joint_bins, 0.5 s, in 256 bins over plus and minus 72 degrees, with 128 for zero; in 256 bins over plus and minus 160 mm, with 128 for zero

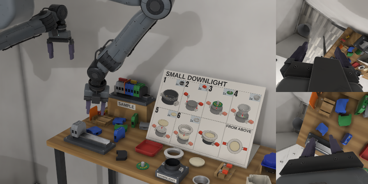R joints -6 83 -69 128 2 -33 -106, 189 -307 124, 29 20 -94, 25 -96 -12, 47. L joints 24 -11 -40 88 19 -114 24, 460 -54 268, 0 0 -100, 0 -100 0, 94. Torso joints 612. Base. Camera -1054 -744 707, 91 19 -36, 20 -98 0

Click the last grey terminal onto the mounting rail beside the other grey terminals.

119 129 128 117 160 145 199 100 128 128 128 128 128 128 128 255 128 128 128 128
